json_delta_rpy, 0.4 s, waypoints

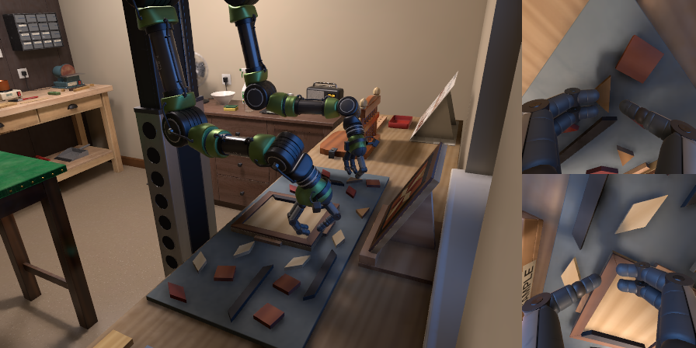R 539 -248 57, -1 0 -100, -85 -53 1, 19, tips 0 -18 130, 12 17 131, -12 17 131. L 527 184 38, 1 0 -100, 65 -76 1, 25, tips 0 22 130, 12 -20 131, -12 -20 131. Base. Camera 841 -1023 581, -46 80 -39, 87 48 -5

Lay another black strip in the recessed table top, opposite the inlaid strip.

{"right": {"position": {"x": 55.1, "y": -83.4, "z": -8.2}, "rotation": {"roll": -0.3, "pitch": -0.7, "yaw": -26.2}, "thumb": {"thumb_x": 0.0, "thumb_y": -0.2, "thumb_z": 0.1}, "index": {"index_x": 0.0, "index_y": 0.1, "index_z": -0.1}, "middle": {"middle_x": 0.0, "middle_y": 0.1, "middle_z": -0.1}}, "left": {"position": {"x": 0.2, "y": -0.1, "z": -0.1}, "thumb": {"thumb_x": 0.0, "thumb_y": -0.3, "thumb_z": -0.1}, "index": {"index_x": 0.0, "index_y": -0.1, "index_z": -0.1}, "middle": {"middle_x": 0.0, "middle_y": -0.1, "middle_z": -0.1}}, "base": {"forward": -0.1, "left": 0.0, "turn_left": 0.0}}
